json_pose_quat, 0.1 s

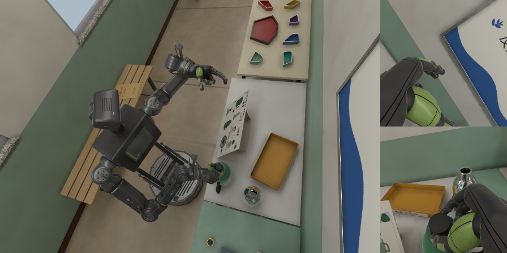R 493 127 278, 4 69 -73, 100 -7 -1, 19, tips 15 22 124, 16 70 125, 6 44 66, -9 40 59, -21 40 54. L 376 357 658, 84 -54 -8, -50 -82 27, 96, tips 15 10 124, 23 -102 125, 6 -104 125, -10 -40 66, -21 -39 60. Base. Camera 701 -77 1327, -40 28 -87, 83 52 -21
{"right": {"position": [0.493, 0.127, 0.278], "rotation": [0.255, -0.681, -0.632, -0.268], "gripper": 0.019, "thumb": [0.015, 0.022, 0.124], "index": [0.016, 0.070, 0.125], "middle": [0.006, 0.044, 0.066], "ring": [-0.009, 0.040, 0.059], "little": [-0.021, 0.040, 0.054]}, "left": {"position": [0.376, 0.357, 0.658], "rotation": [0.277, 0.728, -0.110, 0.618], "gripper": 0.096, "thumb": [0.015, 0.010, 0.124], "index": [0.023, -0.102, 0.125], "middle": [0.006, -0.104, 0.125], "ring": [-0.010, -0.040, 0.066], "little": [-0.021, -0.039, 0.060]}, "base": [0.000, 0.000, 0.000]}

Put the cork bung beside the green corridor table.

{"right": {"position": [0.493, 0.125, 0.298], "rotation": [0.255, -0.681, -0.632, -0.269], "gripper": 0.005, "thumb": [0.016, 0.036, 0.121], "index": [0.017, 0.056, 0.122], "middle": [0.006, 0.044, 0.063], "ring": [-0.009, 0.041, 0.057], "little": [-0.021, 0.041, 0.052]}, "left": {"position": [0.377, 0.357, 0.658], "gripper": 0.081, "thumb": [0.015, 0.002, 0.125], "index": [0.024, -0.096, 0.125], "middle": [0.006, -0.092, 0.125], "little": [-0.021, -0.039, 0.059]}}
